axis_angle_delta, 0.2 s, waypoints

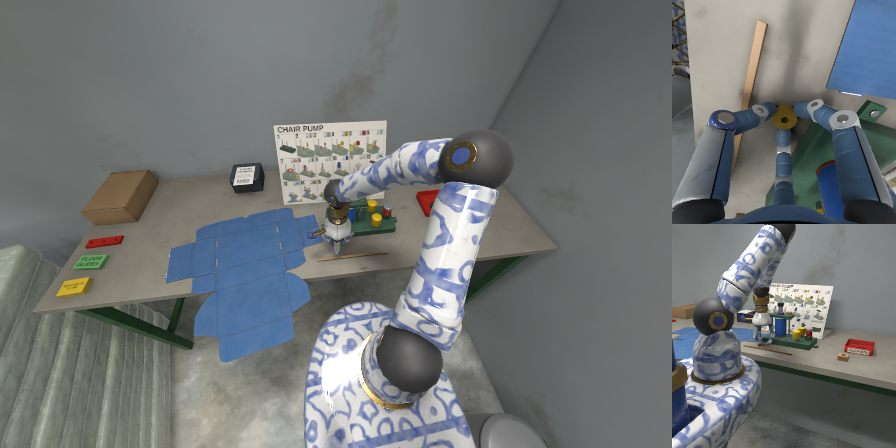R 442 59 16, 1 0 -100, 98 -22 1, 24, tips 0 -19 147, 18 11 147, -19 11 146. Base. Head -10 51. Camera 15 138 679, 61 -11 -78, -17 -99 0

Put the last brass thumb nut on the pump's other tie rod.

position: 0.0 0.0 0.0; gripper: 0.9; thumb: 0.0 0.6 -0.3; index: -0.7 -0.5 -0.4; middle: 0.6 -0.3 -0.3
base: 0.0 0.0 0.0
head: -0.1 -0.1
